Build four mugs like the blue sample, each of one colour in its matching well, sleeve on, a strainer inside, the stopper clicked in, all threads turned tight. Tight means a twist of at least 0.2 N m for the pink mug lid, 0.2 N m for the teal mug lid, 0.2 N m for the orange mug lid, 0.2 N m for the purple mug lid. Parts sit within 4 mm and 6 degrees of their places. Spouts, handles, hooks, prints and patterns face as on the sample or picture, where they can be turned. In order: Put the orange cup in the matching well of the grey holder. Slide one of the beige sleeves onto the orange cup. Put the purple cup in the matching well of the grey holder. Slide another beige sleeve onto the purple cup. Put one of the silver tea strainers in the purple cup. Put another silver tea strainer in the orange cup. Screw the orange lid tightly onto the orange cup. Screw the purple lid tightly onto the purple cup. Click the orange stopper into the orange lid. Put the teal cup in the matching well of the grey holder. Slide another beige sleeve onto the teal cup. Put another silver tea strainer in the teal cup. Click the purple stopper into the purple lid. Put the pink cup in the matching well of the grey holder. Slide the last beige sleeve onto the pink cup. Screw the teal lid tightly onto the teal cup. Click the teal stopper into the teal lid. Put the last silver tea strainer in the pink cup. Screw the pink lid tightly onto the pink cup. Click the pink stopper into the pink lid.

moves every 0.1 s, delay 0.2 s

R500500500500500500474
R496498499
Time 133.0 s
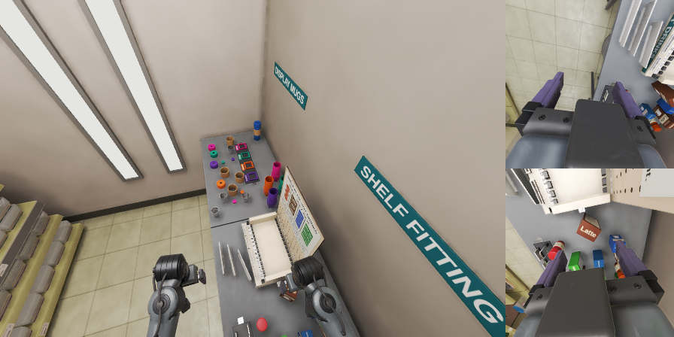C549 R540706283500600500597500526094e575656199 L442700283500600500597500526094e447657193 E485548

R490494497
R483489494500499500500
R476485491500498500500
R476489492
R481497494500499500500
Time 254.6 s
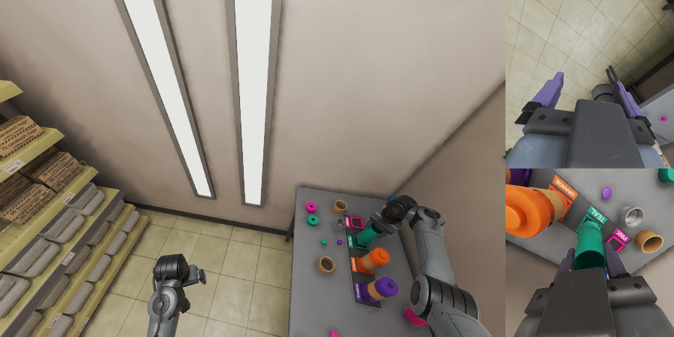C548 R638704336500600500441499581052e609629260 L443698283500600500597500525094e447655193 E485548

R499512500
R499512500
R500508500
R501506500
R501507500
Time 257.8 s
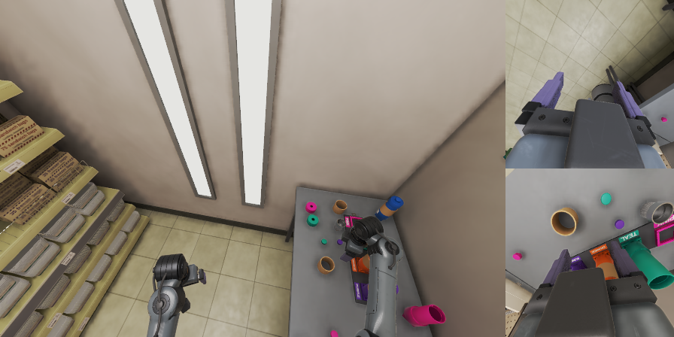C548 R599710315501600499552500586077e573652235 L443698283500600500597500525094e447655193 E485548

R476525487500521500500
R486519493501515500500
R493512498501509500500
R498505499
hold
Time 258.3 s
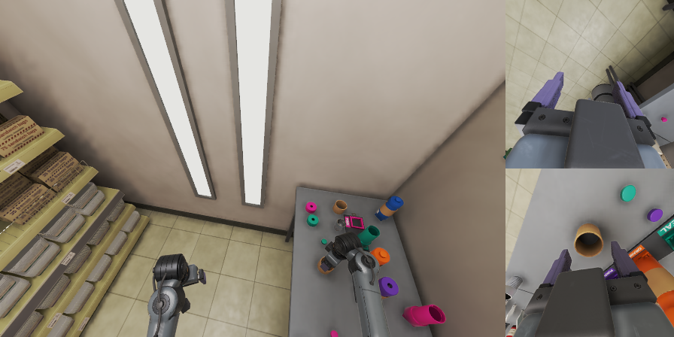C548 R586723308501600500580500560077e573655222 L443698283500600500597500525094e447655193 E485548

hold
R500506500
R500513500
R500520499
R500524499
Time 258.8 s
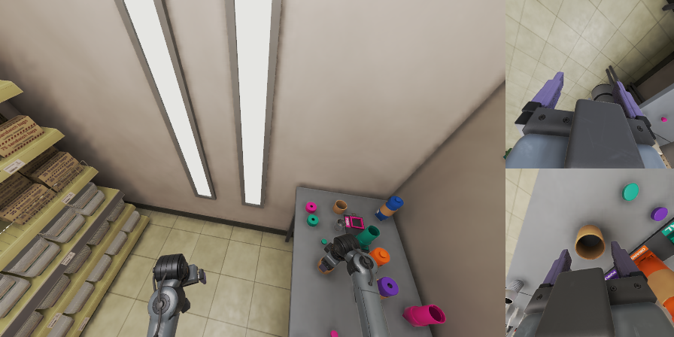C548 R586726308500600500581500559077e574655222 L443698283500600500597500525094e447655193 E485548

R500521499
R501514500
hold
R500501500
hold
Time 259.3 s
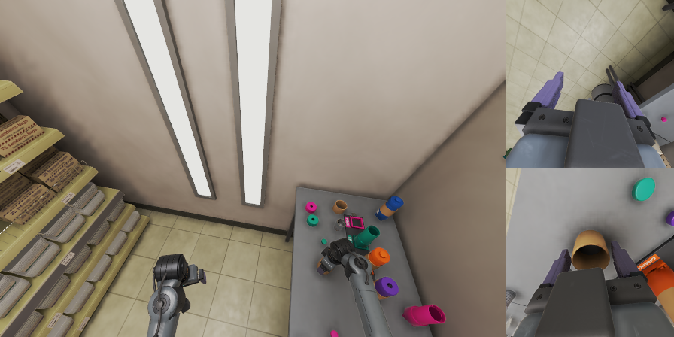C548 R586736308500600500581500559077e579654223 L443698283500600500597500525094e447655193 E485548

R500500500500500501481
hold
hold
hold
hold
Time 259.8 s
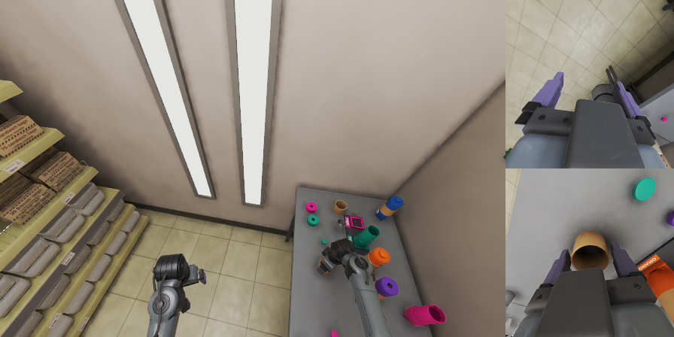C548 R586736308499600500581500559069e578654223 L443698283500600500597500525094e447655193 E485548

hold
R500500500500500500496
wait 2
R501493501500501500492
R504485502500502500500
R511475506500503500500
R519468510500505500500
R526465514500506500500
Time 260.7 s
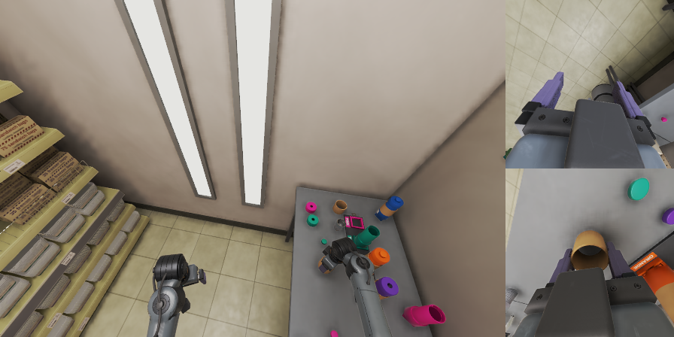C548 R587732308499600500582500558061e577654223 L443698283500600500597500525094e447655193 E485548

R529465516499506499500
R531465517499506499500
R532464518500506500500
R532464517500506500500
R532465517500506500500
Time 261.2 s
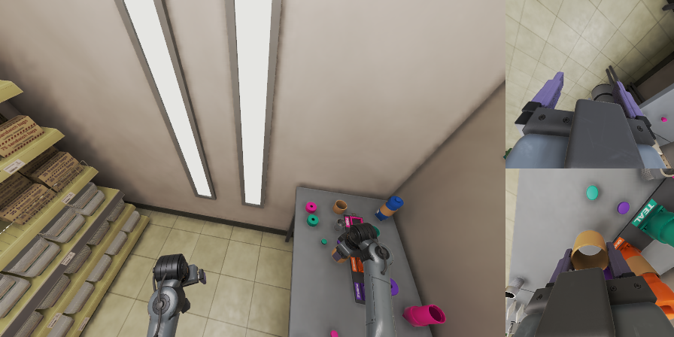C548 R601714316500600500587500549061e574653232 L443698283500600500597500525094e447655193 E485548

R532465517500506500500
R532466517500506499500
R535472519500506499500
R538480520500506500500
R538489520500506500500
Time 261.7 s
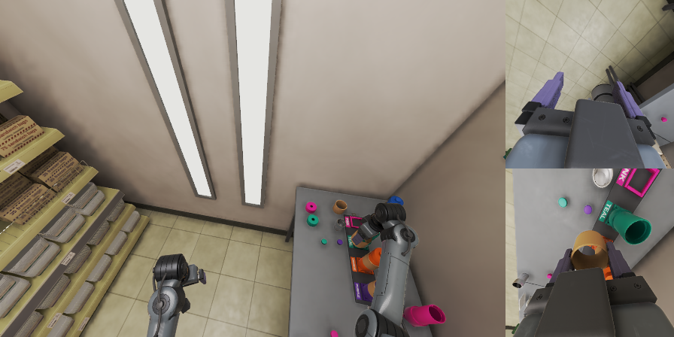C548 R618694325500600500592500538061e579648246 L443698283500600500597500525094e447655193 E485548

R535498519500505499500
R524506513500504499500
R514509507500503500500
R505507503
hold
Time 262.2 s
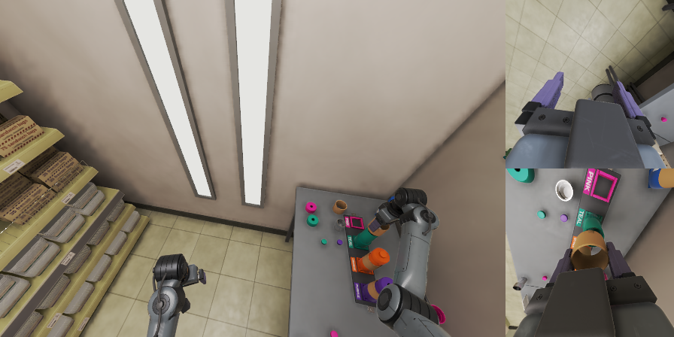C548 R637690335500600499596500529061e593639258 L444698283500600500597500525094e447655193 E485548

hold
hold
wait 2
R500500499
hold
hold
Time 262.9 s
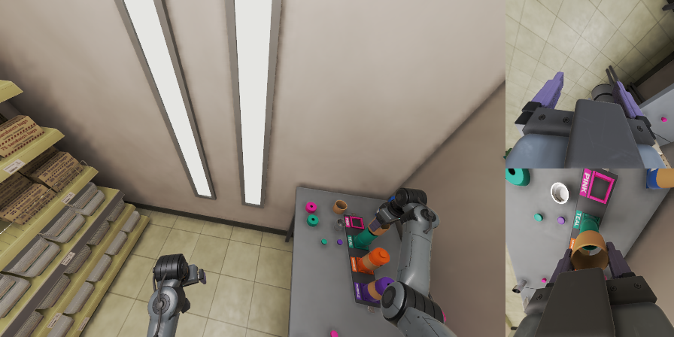C548 R638692336500600499596500528061e595638258 L443698283500600500597500525094e447655193 E485548

hold
R500507500501500500500
R499514499
R499515499
R500512500
R501514500
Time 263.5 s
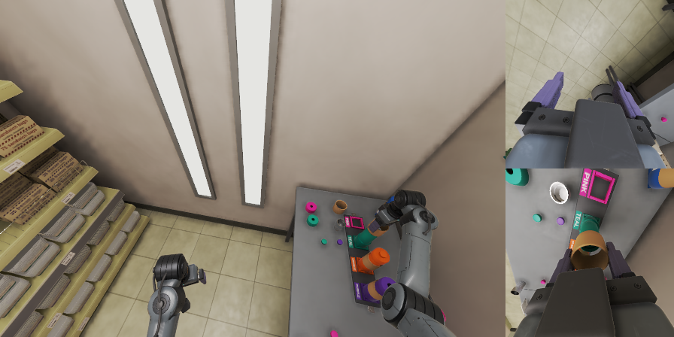C548 R638695335500600500596500528061e595638257 L443698283500600500597500525094e447655193 E485548

R498524498
R495536495
R495541495
R499532499
R498529498
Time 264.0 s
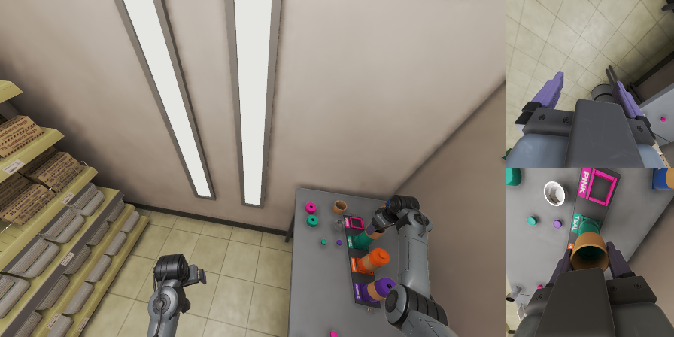C548 R638703335500600501596500528062e597638257 L443698283500600500597500525094e447655193 E485548

R498525497
R498521498
R498518498
R498516498
R498517498
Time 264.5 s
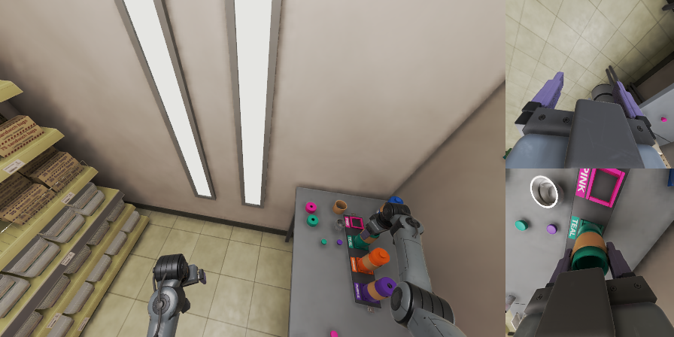C548 R638715336500600501596500528061e599636258 L444698283500600500597500525094e447655193 E485548

R498518498
R498513498
hold
hold
hold
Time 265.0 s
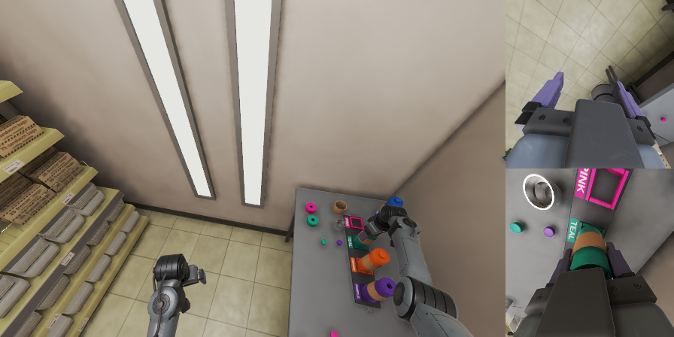C548 R639720336499600501596501528062e601634260 L444698283500600500597500525094e447655193 E485548

R497507496499500499490
R497503496499500499515
R498502497
R498501498
hold
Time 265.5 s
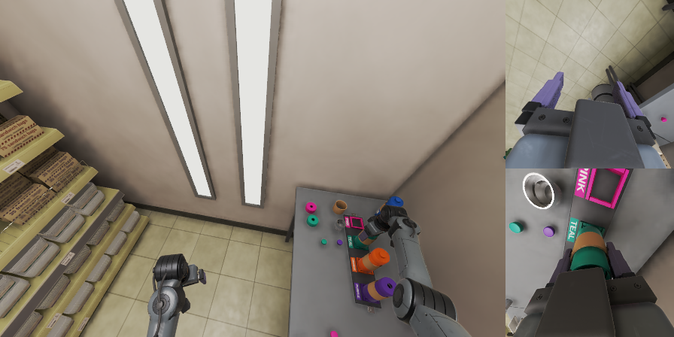C548 R638719335500600501596500528061e600634260 L443698283500600500597500525094e447655193 E485548

hold
hold
hold
R500494500
R500487500
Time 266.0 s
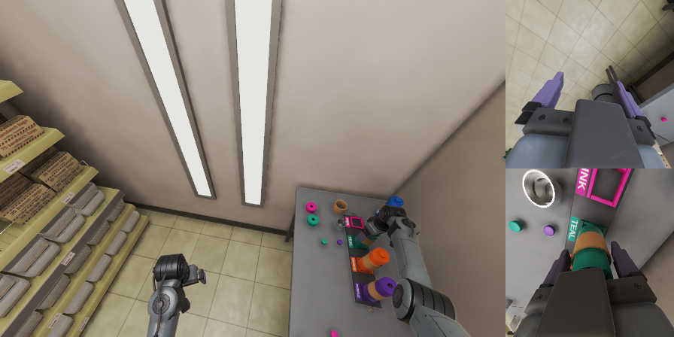C548 R638720335500600500596500528076e600634260 L443698283500600500597500525094e447655193 E485548

R500479500
R500475500
R501478500
R500485500
R500493500
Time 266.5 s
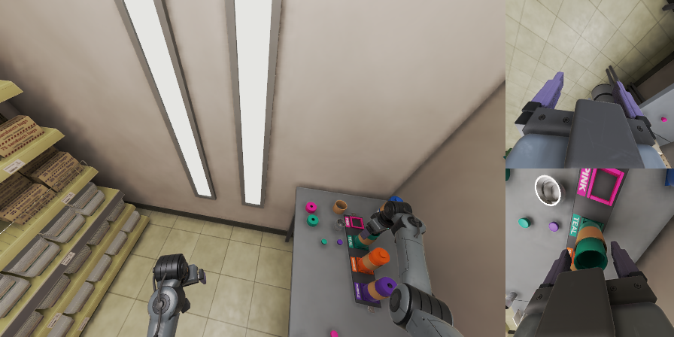C548 R638710335500600500596500528076e599637257 L443698283500600500597500525094e447655193 E485548

hold
hold
R500500501500500500479
hold
R500500500
hold
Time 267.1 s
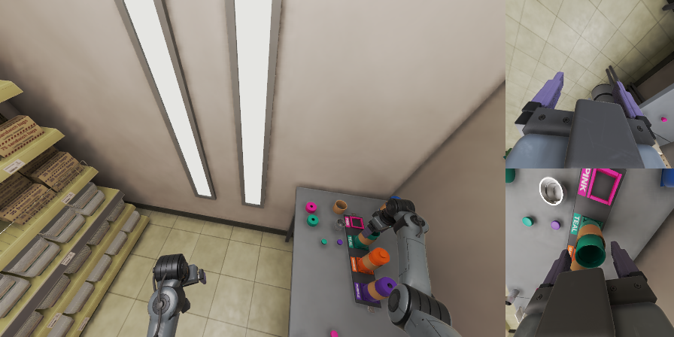C548 R638707335500600500596500528076e598637257 L443698283500600500597500525094e447655193 E485548

hold
hold
R500501500
R500504500
R500507500
R500509500
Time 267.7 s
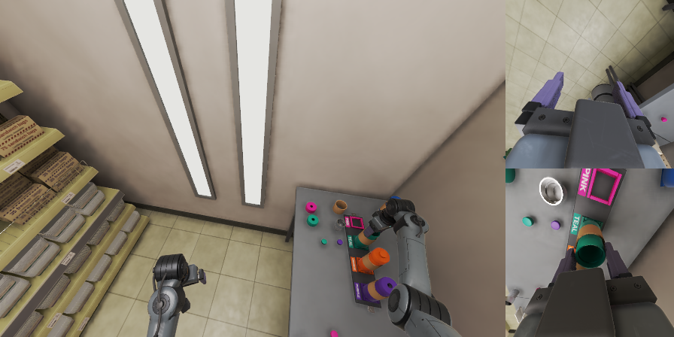C548 R638707335500600500596500528055e598637257 L443698283500600500597500525094e447655193 E485548

R500510500
R500510501
R500510500
R499513499
R499516498
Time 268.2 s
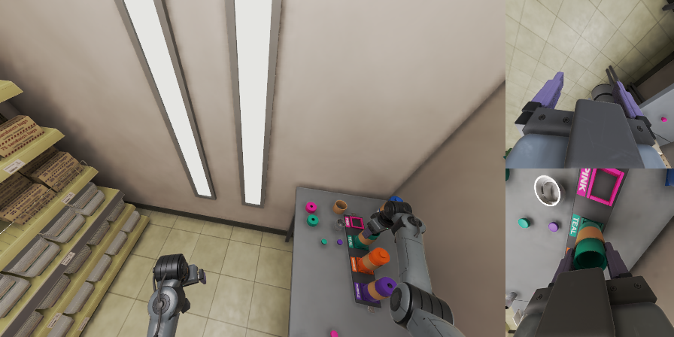C548 R638712336500600500596500528056e599636258 L443698283500600500597500525094e447655193 E485548

R498517497
hold
R498518495
hold
R498516495
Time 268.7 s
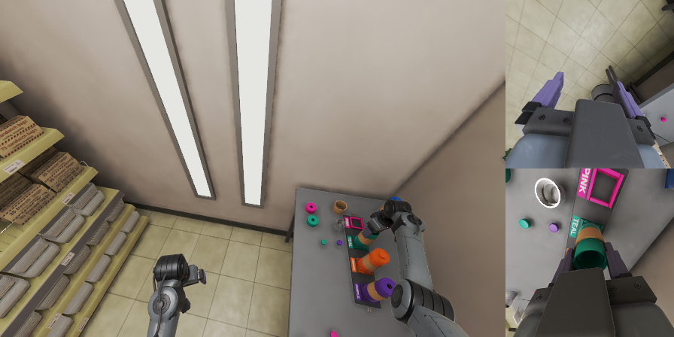C548 R638712336499600499596501529056e600635259 L444698283500600500597500525094e447655193 E485548

R498508496
R498500496501501499521
R499498497
hold
hold
hold
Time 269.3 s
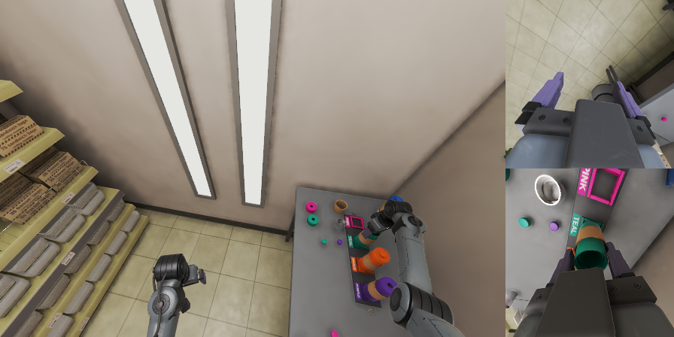C548 R638711335500600500596500528068e599636258 L443698283500600500597500525094e447655193 E485548

hold
R499498500
R500491500500502500500
R499484500500504500483
R496476499500507500500
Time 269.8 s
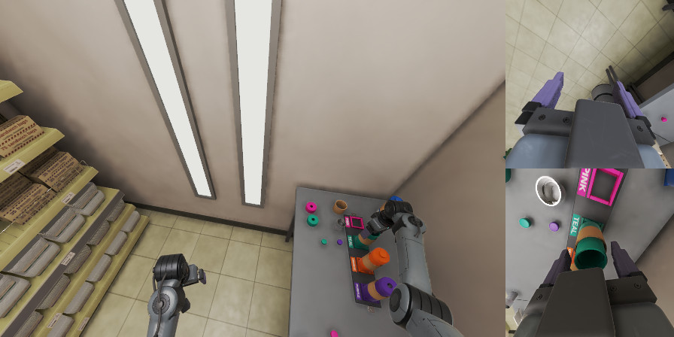C548 R638710335500600500596500527077e599637257 L443698283500600500597500525094e447655193 E485548

R491472496500509500500
R479479490500510500500
R468489484499511500500
R458498479499512500500
R454502477500513500500
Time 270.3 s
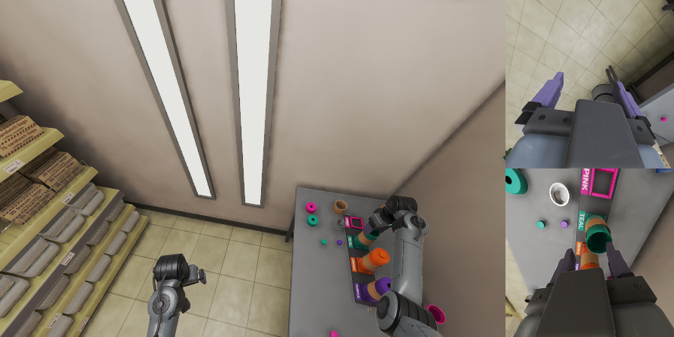C548 R631698332500600500599500512060e591642254 L444698283500600500597500525094e447655193 E485548

R454506474500513501500
R455508472499512501500
R457509471499513500500
R457510470500513500500
R459511469500512500500
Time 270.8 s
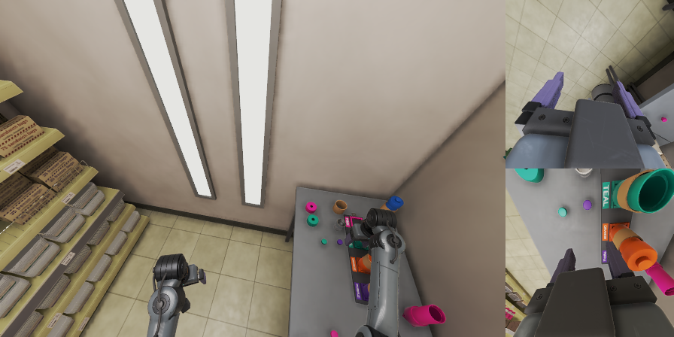C548 R607700319500600500599500488060e575652237 L443698283500600500597500525094e447655193 E485548

R460511467500512500500
R462510466500513501500
R463510464500513501500
R464510463500512500500
R466511461500512500500
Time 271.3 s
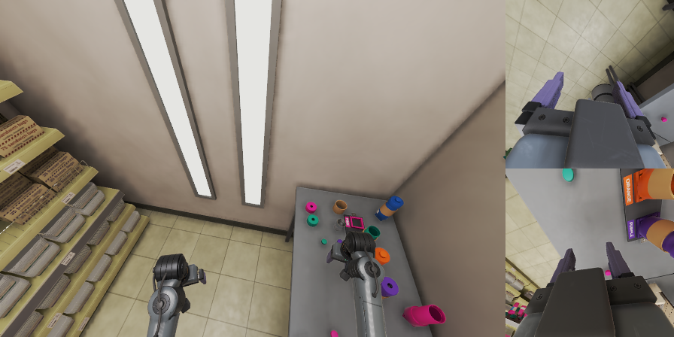C548 R585705301500600500593500464060e566655215 L443698283500600500597500525094e447655193 E485548

R467511460499513501500
R468510459499513501500
R470510458500512500500
R473510456500512500500
R475510456500513500500
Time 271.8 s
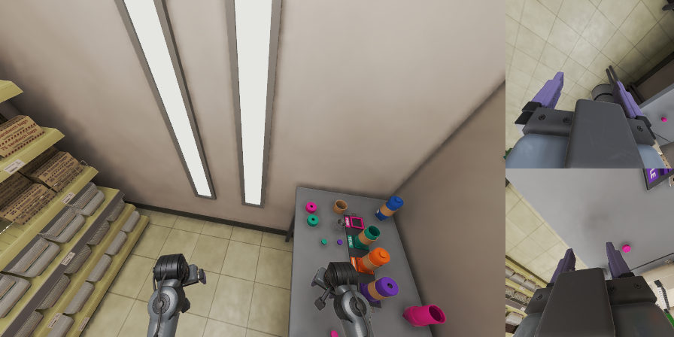C548 R566711279500600500582500442060e568652190 L443698283500600500597500525094e447655193 E485548

R475509455500513501500
R476509454500513501500
R477510454500513500500
R481511456500512500500
R485511461500511500500
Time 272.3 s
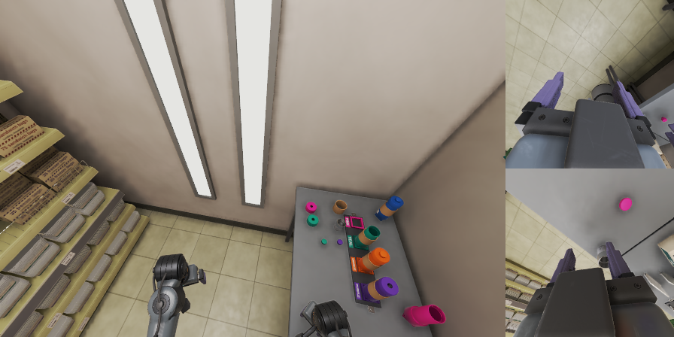C548 R552716254500600500565500424060e583643172 L443698283500600500597500525094e447655193 E485548

R489512472500509501500
R494512485500506501500
R497507493e499499499
hold
hold
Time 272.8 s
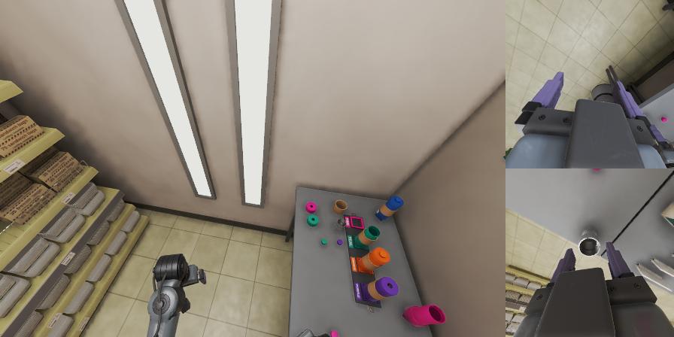C548 R546722238500600500551500414060e595637169 L443698283500600500597500525094e447655193 E485548

hold
R499506501
R501512502
R501513501
R500511500
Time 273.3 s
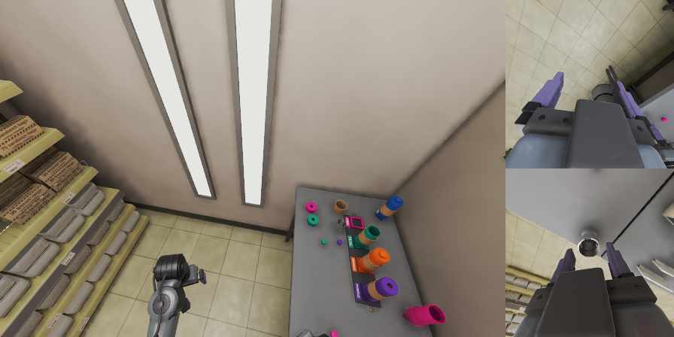C548 R546724238500600500552500414060e595637169 L443698283500600500597500525094e447655193 E485548

R500507501
hold
R500500500499500500500
R500500499499500500481
hold
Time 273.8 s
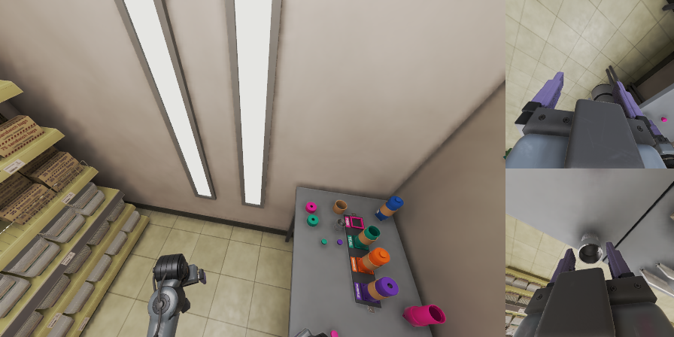C548 R546728239500600500552500414060e591638169 L443698283500600500597500525094e447655193 E485548

hold
hold
hold
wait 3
R501492503
R503484508500499500500
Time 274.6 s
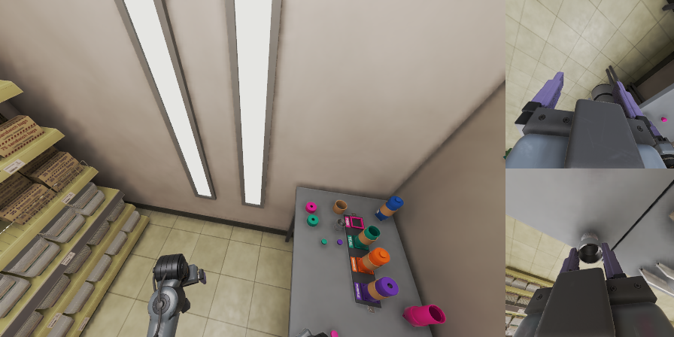C548 R546728238500600499552500414044e591638169 L443698283500600500597500525094e447655193 E485548

R508481521500497500500
R513481533500497500500
R517481542500497500500
R520483546500497500500
R522484547500496499500
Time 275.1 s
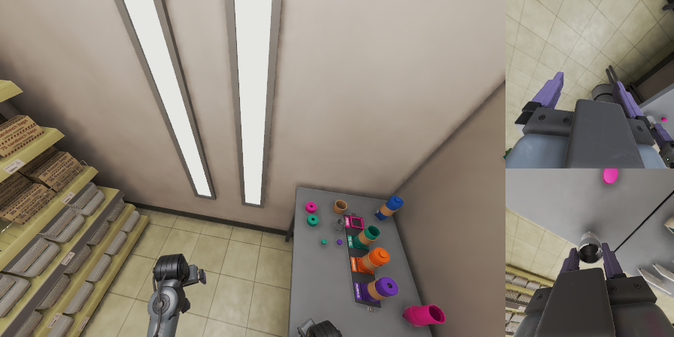C548 R549720247499600499554500416044e587640169 L443698283500600500597500525094e447655193 E485548

R524484546501496499500
R526483545501497500500
R527483544500497500500
R528483543500496499500
R531483542500496499500
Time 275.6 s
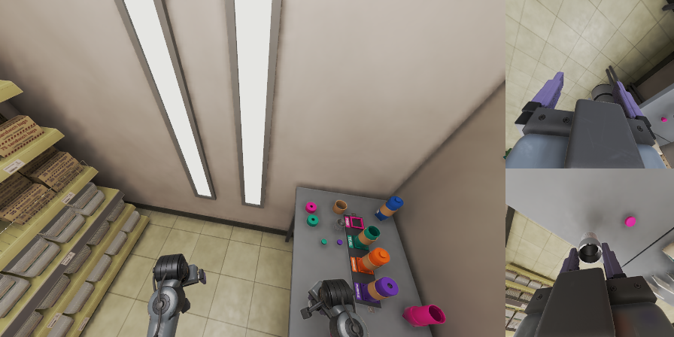C548 R562711272499600500560500420044e571649182 L444698283500600500597500525094e447655193 E485548

R532483540500497500500
R533483539500497500500
R535483538500496499500
R537483537500496499500
R537483535500497500500
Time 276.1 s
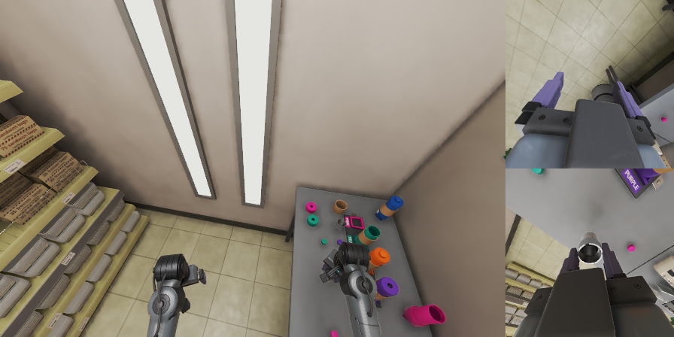C548 R579702295499600500565500424044e567655205 L443698283500600500597500525094e447655193 E485548

R538483534501497500500
R540483532501496499500
R541483531500496499500
R542483529500497500500
R543483528500497500500
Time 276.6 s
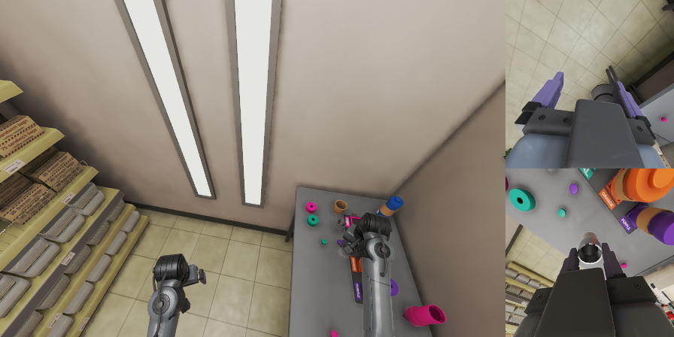C548 R600693314500600500571500429044e573654229 L443698283500600500597500525094e447655193 E485548

R545486526500496500500
R546488525500496499500
R544494522501497499500
R540500519501497500500
R529506513
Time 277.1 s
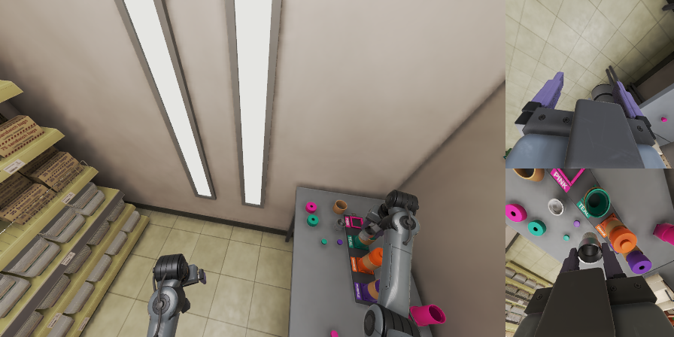C548 R624685329500600499576500434044e585646250 L443698283500600500597500525094e447655193 E485548

R517508508500498499500
R506507502500499499500
hold
hold
R500500500
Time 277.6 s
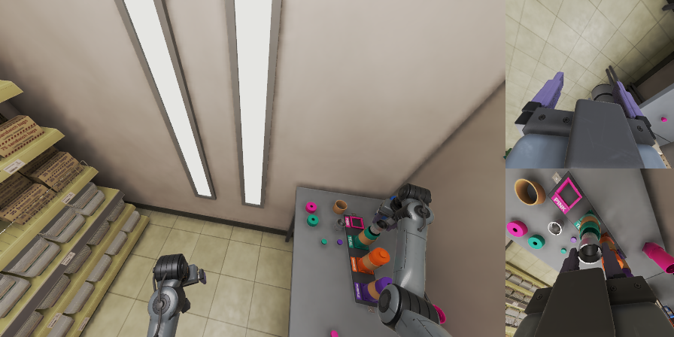C548 R638687335500600500578500437044e593639257 L443698283500600500597500525094e447655193 E485548

R500501500
R501503501
R502507501
R502512501
R500516500
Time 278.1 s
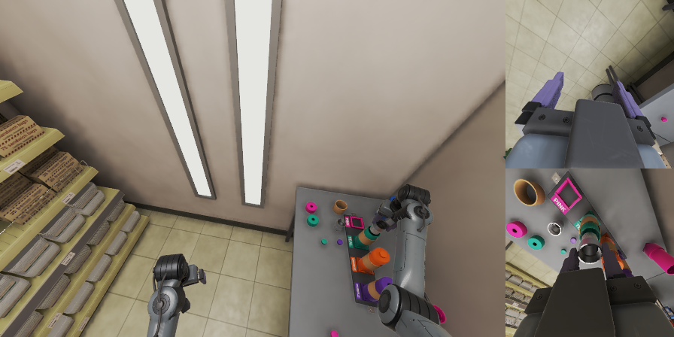C548 R638688335500600500578500437044e593639257 L443698283500600500597500525094e447655193 E485548

R500519500
R500519500
R500516500
R500513500
R500511500
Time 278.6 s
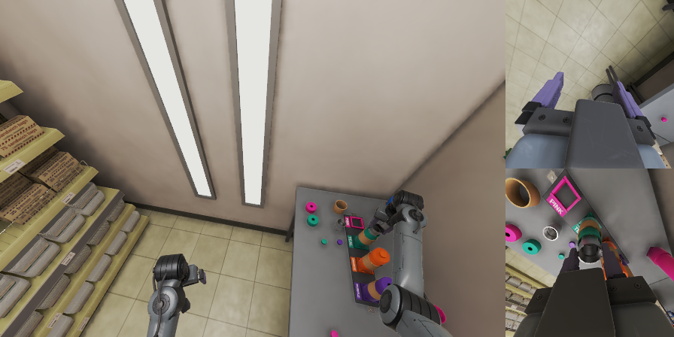C548 R638697335500600500578500437044e593639257 L443698283500600500597500525094e447655193 E485548

R500508500
R499506500
R499504500
R500502500
hold
